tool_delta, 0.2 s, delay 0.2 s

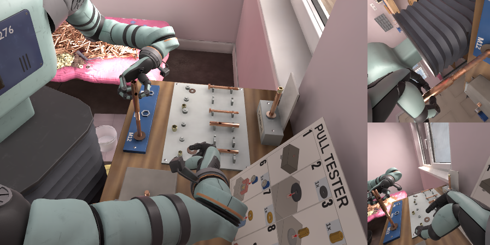R 25 492 377, -59 57 57, 70 0 71, 21, tips 13 16 104, 13 62 106, 5 37 62. L -105 502 557, 18 27 -95, 98 0 18, 6, tips 16 -25 91, 16 -49 92, 6 -37 56. Base. Camera 668, 3 72 69, 100 -4 0

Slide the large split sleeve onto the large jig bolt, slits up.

R500500500500500500499t500501500i500500500m500500500 L508500502500500500496t500498499i500504498m500500500 B500500500
